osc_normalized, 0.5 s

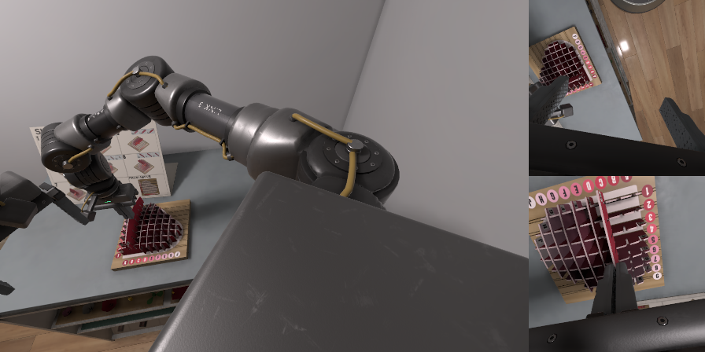R 612 -222 136, 0 0 -100, 83 56 0, 1. L 454 -56 394, 0 0 -100, 0 100 0, 110. Base. Head -66 49. Camera 83 -71 729, 27 -60 -75, -91 -41 0

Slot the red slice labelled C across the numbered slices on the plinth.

[-0.003, 0.000, -0.077, 0.000, 0.000, 0.000, 1.00, 0.000, 0.000, 0.000, 0.000, 0.000, 0.000, -1.00, 0.000, 0.000, 0.000, 0.000, 0.000]
